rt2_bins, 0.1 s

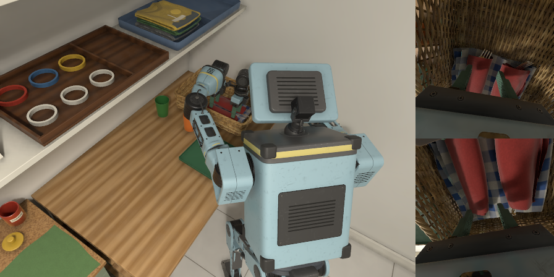R 562 71 866, -8 6 -99, 74 -67 -10, 55. L 656 170 865, -6 7 -100, 75 -66 -9, 55. Base. Camera -480 488 1867, 65 -17 -74, -18 -98 7

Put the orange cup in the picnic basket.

0 128 128 134 124 124 128 127 128 127 134 126 125 128 127 128 128 128
